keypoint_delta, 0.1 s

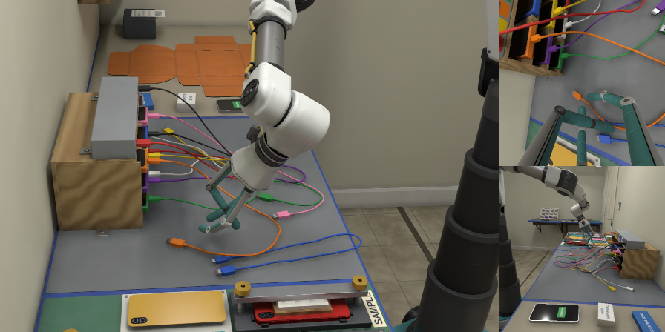R -50 683 973, -53 82 20, 77 57 -29, 47, tips 0 53 154, 16 9 199, -15 9 200. Base. Camera 1596, 3 50 86, 100 -5 0

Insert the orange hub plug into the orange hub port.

R496506497496496501502502498t500500500i500500500m500500500 B500500500
